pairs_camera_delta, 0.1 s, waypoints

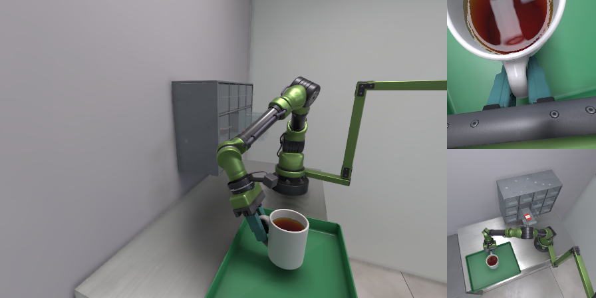R 102 215 515, 41 91 3, -50 25 -83, 20. Camera 440, 0 -96 -29

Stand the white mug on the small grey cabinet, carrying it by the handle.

position x=+0 y=-68 z=+14 rotation rx=-0.1 ry=+10.3 rz=+2.5 grip=-20
